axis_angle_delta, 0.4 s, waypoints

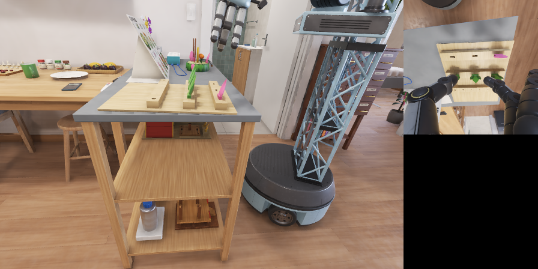R 431 501 1040, 20 6 -98, -28 96 0, 57, tips 0 -41 176, 30 123 159, 0 39 178, -30 125 157. Base. Camera 262 1193 1072, 27 -83 -48, -94 -33 5

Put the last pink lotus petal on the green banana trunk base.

position: -5.7 9.8 -6.5; rotation: 0.20 -0.56 0.80 6.9; gripper: 5.8; thumb: 0.0 0.0 0.0; index: 0.0 0.2 -0.2; middle: 0.0 0.0 0.0; ring: 0.0 -0.1 0.0
base: 0.0 0.0 0.0
